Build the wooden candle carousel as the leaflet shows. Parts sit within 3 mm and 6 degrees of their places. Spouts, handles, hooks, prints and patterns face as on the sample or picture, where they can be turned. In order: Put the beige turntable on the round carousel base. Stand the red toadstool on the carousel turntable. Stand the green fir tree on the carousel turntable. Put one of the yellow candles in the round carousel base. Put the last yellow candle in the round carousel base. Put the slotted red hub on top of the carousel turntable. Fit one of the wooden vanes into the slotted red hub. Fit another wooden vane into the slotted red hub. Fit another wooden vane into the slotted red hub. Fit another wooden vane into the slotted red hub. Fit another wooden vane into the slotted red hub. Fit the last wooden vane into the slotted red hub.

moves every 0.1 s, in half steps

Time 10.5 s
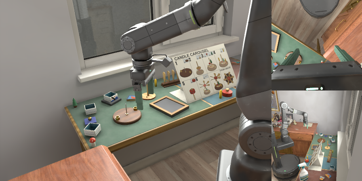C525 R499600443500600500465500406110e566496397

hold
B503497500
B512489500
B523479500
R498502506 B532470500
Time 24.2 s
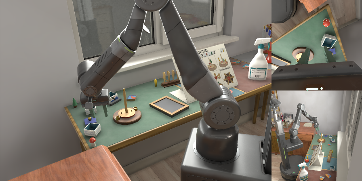C525 R448630469501595532400502498043e510507433

R456540420516528502500
R460540428514526501500
R464540439513522500500
R477538467509516502500
R492534494
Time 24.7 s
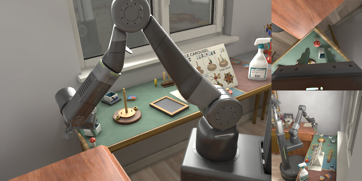C525 R438641454508590542402500518043e494518422

R502522504500502500500
R504510505
hold
R502500501
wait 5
R503498502
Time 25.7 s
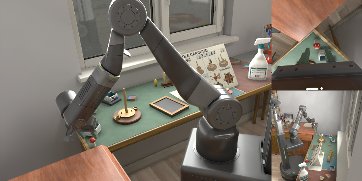C525 R438643455508590542402501518043e492520422

hold
R503498502
hold
hold
R502510504
R503522510
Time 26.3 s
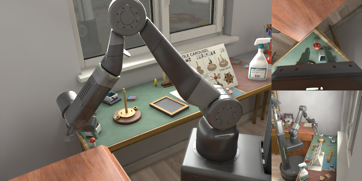C525 R439645456508590542402501518043e491520422

R503532515499500502500
R505536516
R505530514
R503520510
R502510504
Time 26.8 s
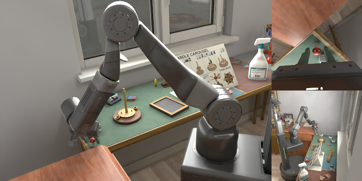C525 R439653459508591541402500518043e486524424

R503504502
R502500501
R502500501
R502500501500500500472
hold
hold
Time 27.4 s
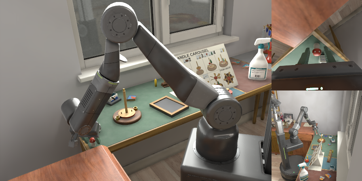C525 R439653459508591541402500518043e486525424

hold
hold
hold
hold
hold
R501484493
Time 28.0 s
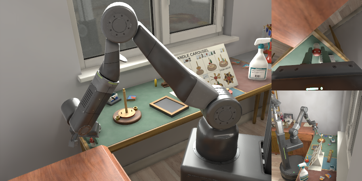C525 R439653459508591541402500518026e486525424

R502468491499502502500
R511452506499512502500
R520444526500522500500
R529446548501528498500
R534454564500534500500
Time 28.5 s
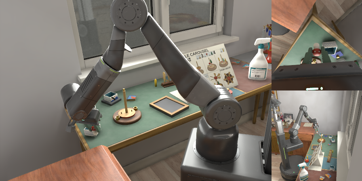C525 R443641464513591540405500532026e493518427

R538464572500536500500
R541472575501536498500
R542482576501536498500
R544490577502536501500
R544496577502536501500
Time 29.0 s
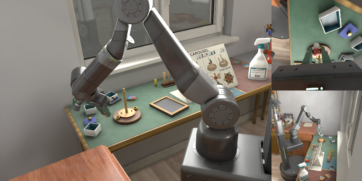C525 R455635486527591532424500565026e497516440

R543496579500536500500
R542498580500536500500
R541500577501536498500
R540506569501532498500
R536514558500526500500
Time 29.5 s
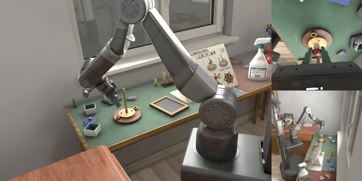C525 R465636507536591521449500586026e498519454

R526522538500516500500
R518528516
R509520505
R504508501502500501500
R503502500
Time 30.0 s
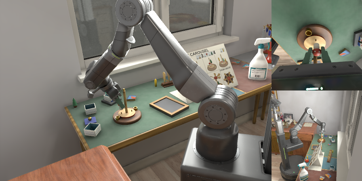C525 R469641511537591520453500588026e496521459

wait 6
R500500497
hold
hold
R501498498
hold
R501500498
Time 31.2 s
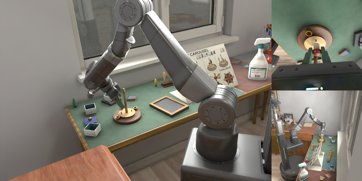C525 R468641511537591520453500588026e496521459

R501508498
R500516497
R500516497
R501512498
R501508498
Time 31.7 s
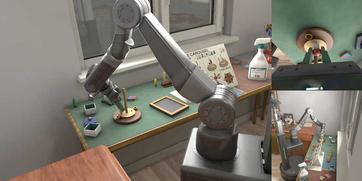C525 R468645510537591520453500588026e494523460

R500506500
hold
hold
hold
R501508498
R501514498
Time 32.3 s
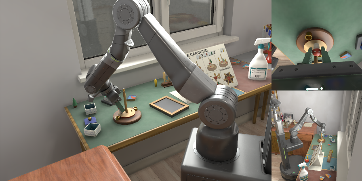C525 R468646510537591520453500588026e494524460

R501518498
R501520498
R501518498
hold
R501512498
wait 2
R501508498
R501504498499500502515
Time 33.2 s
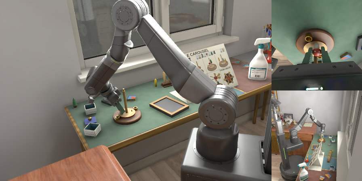C525 R468647510537590520453500588026e493525460

R501502498
R501500498
hold
hold
hold
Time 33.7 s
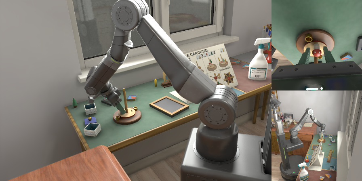C525 R468647510537591520453500588041e493525460

R497484498
R489470494
R476452494500496500500
R465444496500490500503
R454456510500480500500
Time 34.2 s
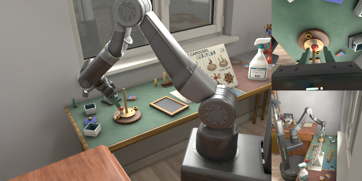C525 R462637510536591522448500585041e495521457

R446478524500470500500
R438492531500464500500
R437496532500464500500
R437498532500464500500
R437498532500464500500
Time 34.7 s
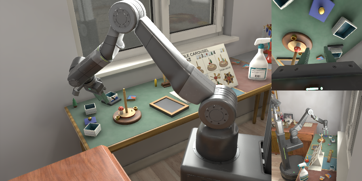C525 R444635518527591532423501564044e490526458

R437496532500464500500
R437496532502464501500
R437498532502466501500
R435498531500466500500
R437498529500464500500
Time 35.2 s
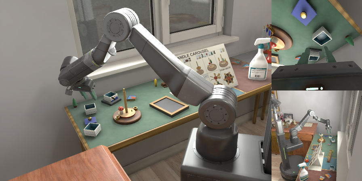C525 R426635527516591539406501535044e484533461

R437496529500464503500
R437496529500464503500
R435498531500464500500
R435498531500464500500
R437498529500466500500
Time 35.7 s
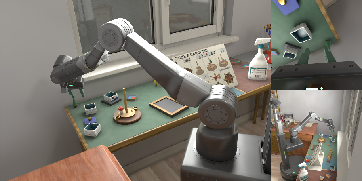C525 R409634536501591542400501501044e478542465

R444500527502468501500
R452508526502472501500
R470516522499482502500
R487522517499492502500
R495516509
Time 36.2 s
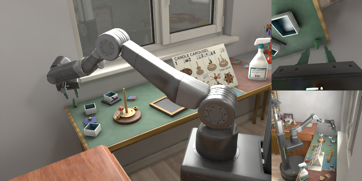C525 R399638542494591541401500484044e474552469

R499508502
hold
R503498500
hold
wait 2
R499514504
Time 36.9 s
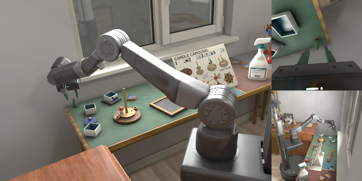C525 R399639542493591541401500484044e474552469

R497530513
R497550523
R496556528503500500500
R497552523
R497538518
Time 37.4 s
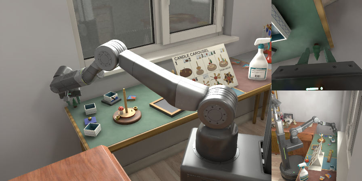C525 R398652548494591542401501484044e470563473

R500522510
R501510506
hold
hold
R501498498500500500472
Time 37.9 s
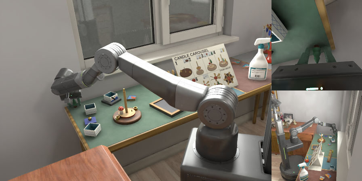C525 R398655550494591542401501484044e469566474

hold
hold
hold
hold
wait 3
R502482491
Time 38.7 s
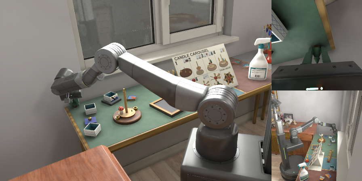C525 R398655550494591542401501484025e469566474

R507468485500498500500
R519456479497490498500
R533454477492480497500
R545456482489472494500
R552464485487468490500
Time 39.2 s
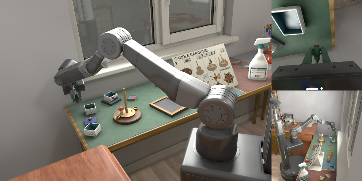C525 R405644545490593535406503467025e476552472

R554470486487468490500
R555472484487468490500
R556472483489466491500
R558474484489464494500
R559478483489464494500
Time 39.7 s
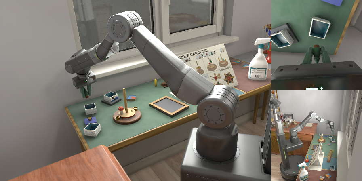C525 R420637541488597522422504438025e487537473

R560482481491466495500
R563486481491466498500
R563488481490464500500
R566490480492464501500
R566492477493464502500
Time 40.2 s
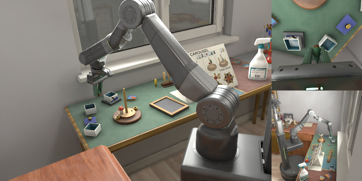C525 R438634536483598509446499416025e498526473

R567494479493464502500
R567494479495464504500
R570496478495464506500
R571496477498464509500
R570498478500464510500
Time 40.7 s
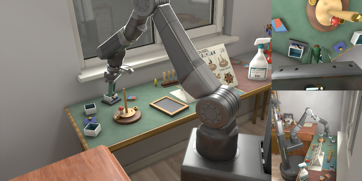C525 R456633530475597499478493403025e511517472

R570498478500464510500
R570500476501464511500
R568500471503464512500
R562504462505466514500
R555510452506468515500
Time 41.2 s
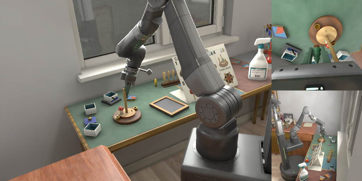C525 R474634522465593492512495401025e523511471

R543518447507470513500
R532524452507474511500
R516532467505484506500
R501532483502492504500
R495522494
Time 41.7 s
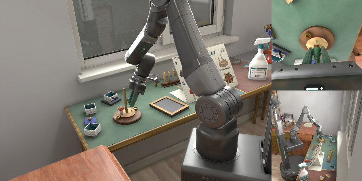C525 R479641513460591490528501404025e525510472

R497510498
R500502497
hold
hold
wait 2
R501508498
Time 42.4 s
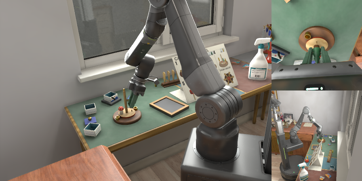C525 R479643513460591490528501404025e524511472

R501516498
R500518500
R501512498
R501508498
R501506498
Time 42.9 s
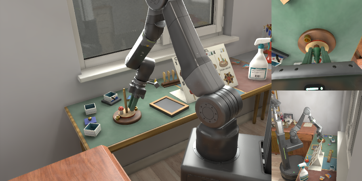C525 R479647513460591490528501404025e522513475

hold
hold
hold
R501506498
R501512498
R501514498
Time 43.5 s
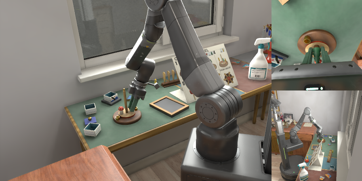C525 R479648513460591490528501404025e521514476

R501512498
R501510498
R501512498
hold
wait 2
R501508498
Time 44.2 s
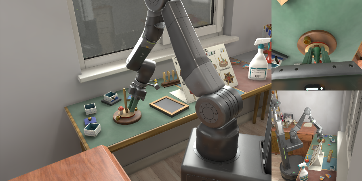C525 R479649513459591489528501404025e521514477

R501504498501500498515
R501502498
R501500498
hold
hold
